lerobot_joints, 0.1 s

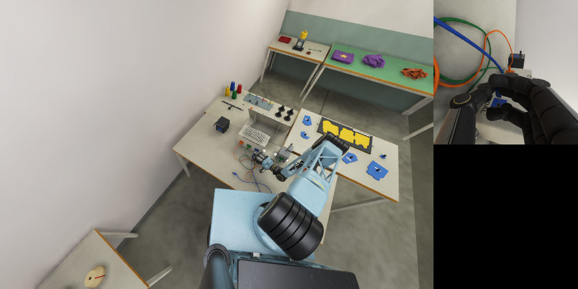R joints 40 99 6 89 -85 -71 -8, 639 -69 74, 67 70 -23, 16 16 97, 5, tips 0 -31 181, 30 -19 147, 0 -3 166, -30 -22 139. Torso joints 875. Base. Camera 8 210 1212, 53 5 -85, 9 -100 0
{"j1.pos": 40.5, "j2.pos": 98.7, "j3.pos": 6.2, "j4.pos": 88.7, "j5.pos": -85.1, "j6.pos": -71.2, "j7.pos": -7.8, "grip.pos": 3, "thumb_x.pos": 0.0, "thumb_y.pos": -31.0, "thumb_z.pos": 180.8, "index_x.pos": 30.3, "index_y.pos": -18.6, "index_z.pos": 147.4, "middle_x.pos": 0.0, "middle_y.pos": -2.6, "middle_z.pos": 166.4, "ring_x.pos": -30.3, "ring_y.pos": -22.2, "ring_z.pos": 138.9, "t1.pos": 875.1, "forward.pos": 0.0, "left.pos": 0.0, "turn_left.pos": 0.0}

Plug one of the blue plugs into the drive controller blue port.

{"j1.pos": 39.8, "j2.pos": 99.4, "j3.pos": 6.3, "j4.pos": 85.0, "j5.pos": -85.2, "j6.pos": -70.9, "j7.pos": -4.7, "grip.pos": 0, "thumb_x.pos": 0.0, "thumb_y.pos": -14.7, "thumb_z.pos": 176.8, "index_x.pos": 30.3, "index_y.pos": -18.8, "index_z.pos": 147.1, "middle_x.pos": 0.0, "middle_y.pos": -17.8, "middle_z.pos": 156.2, "ring_x.pos": -30.3, "ring_y.pos": -22.5, "ring_z.pos": 138.9, "t1.pos": 875.2, "forward.pos": -0.1, "left.pos": 0.0, "turn_left.pos": 0.0}
